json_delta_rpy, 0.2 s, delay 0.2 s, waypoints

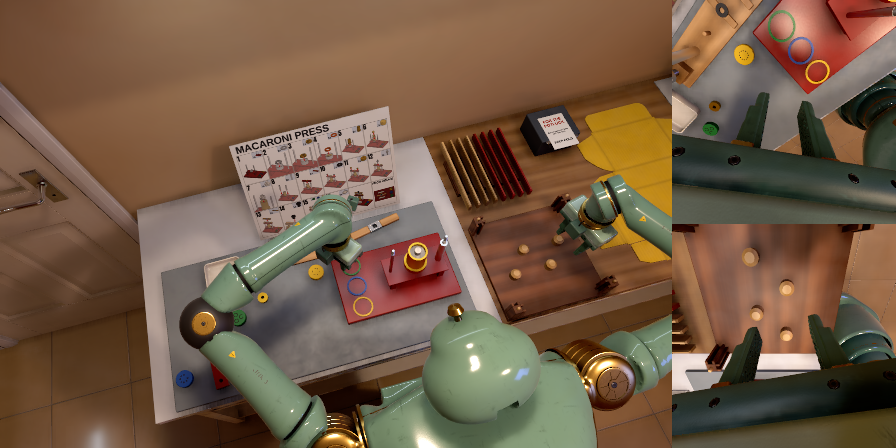R 385 -407 182, 0 0 -100, -97 -23 0, 50. L 469 140 236, 0 0 -100, -82 -57 0, 32. Base. Camera 75 193 1240, 43 -6 -90, -26 -96 -5

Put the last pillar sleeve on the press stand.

{"right": {"position": {"x": 0.3, "y": 0.0, "z": -0.2}, "rotation": {"roll": 0.2, "pitch": 0.3, "yaw": -0.4}}, "left": {"position": {"x": 59.6, "y": 74.1, "z": -23.0}, "rotation": {"roll": 0.8, "pitch": 0.1, "yaw": 4.5}}, "base": {"forward": 0.1, "left": 0.3, "turn_left": 0.0}}
